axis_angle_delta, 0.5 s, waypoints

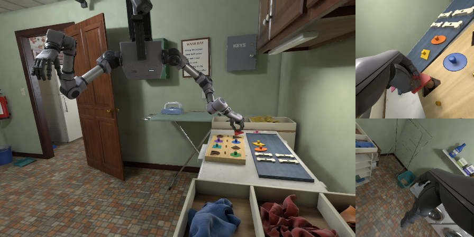R 486 -387 488, 0 0 -100, 100 0 0, 96, tips 15 -12 123, 26 105 124, 5 106 125, -16 106 122, -40 102 103. L 262 621 85, -8 16 -98, -49 -87 -10, 7, tips 15 -36 124, 22 -59 125, 5 -57 125, -12 -42 56, -27 -39 51. Base. Camera 1419 128 460, -97 7 -22, 8 100 -5

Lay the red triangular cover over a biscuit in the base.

right position: 0.0 0.0 0.0; rotation: 0.67 0.34 0.66 0.1; thumb: 0.0 0.0 0.0
left position: 0.2 -1.0 -1.3; rotation: 0.20 0.25 -0.95 1.6; gripper: 0.0; thumb: 0.3 -2.3 -1.0; index: -0.1 1.3 -0.5; middle: 0.0 1.2 -0.6; ring: 0.0 -0.1 -0.1; little: 0.0 -0.1 0.0
base: 0.0 0.0 0.0
